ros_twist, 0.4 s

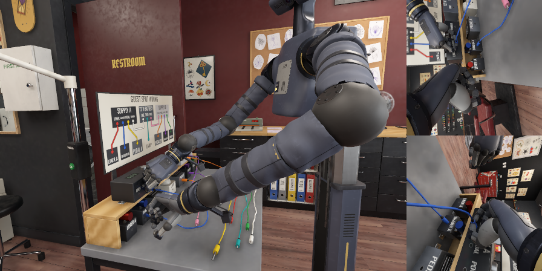R 617 69 123, 62 -16 -76, 29 95 4, 1, tips 20 35 107, 19 56 108, 7 45 62, -10 43 56, -22 42 51. L 564 274 91, 70 21 -68, -35 93 -7, 6, tips 18 -32 107, 18 -62 108, 7 -44 74, -10 -40 66, -22 -39 60. Base. Camera 422 816 435, -1 -99 -16, -100 1 -3

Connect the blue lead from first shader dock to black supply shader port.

right_twist: {linear: {x: 0.005, y: 0.001, z: 0.001}, angular: {x: 0.34, y: -0.16, z: -0.01}}
right_gripper: {position: 0.000}
right_thumb: {thumb_x: 0.000, thumb_y: 0.000, thumb_z: 0.000}
right_index: {index_x: 0.000, index_y: 0.000, index_z: 0.000}
right_middle: {middle_x: 0.000, middle_y: 0.000, middle_z: 0.000}
right_ring: {ring_x: 0.000, ring_y: 0.000, ring_z: 0.000}
right_little: {little_x: 0.000, little_y: 0.000, little_z: 0.000}
left_twist: {linear: {x: 0.000, y: 0.000, z: 0.000}, angular: {x: 0.00, y: 0.00, z: 0.00}}
left_gripper: {position: 0.007}
left_thumb: {thumb_x: 0.000, thumb_y: 0.000, thumb_z: 0.000}
left_index: {index_x: 0.000, index_y: 0.000, index_z: 0.000}
left_middle: {middle_x: 0.000, middle_y: 0.000, middle_z: 0.000}
left_ring: {ring_x: 0.000, ring_y: 0.000, ring_z: 0.000}
left_little: {little_x: 0.000, little_y: 0.000, little_z: 0.000}
cmd_vel: {linear: {x: 0.000, y: 0.000}, angular: {z: 0.000}}
